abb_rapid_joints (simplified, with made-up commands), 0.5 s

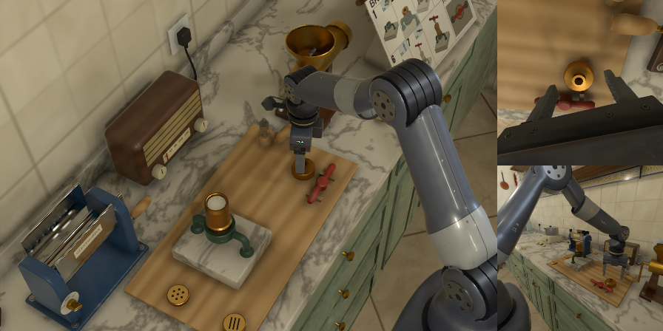R joints 22 48 72 1 61 -47, 550 -193 70, 0 1 -100, 42 -91 -1, 77. Torso joints 541. Base. Camera 15 715 1296, 39 -51 -77, -83 -56 -5
MoveAbsJ [21.8,47.5,71.9,0.8,60.8,-47.2], v10, fine, tool0;
g_MoveTo 77.4;
Set_torso [541.2];
Set_base [0.0,0.0,0.0];

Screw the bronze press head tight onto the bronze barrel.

MoveAbsJ [21.8,50.8,74.0,0.8,55.4,-47.2], v100, fine, tool0;
Set_base [0.1,0.0,0.0];
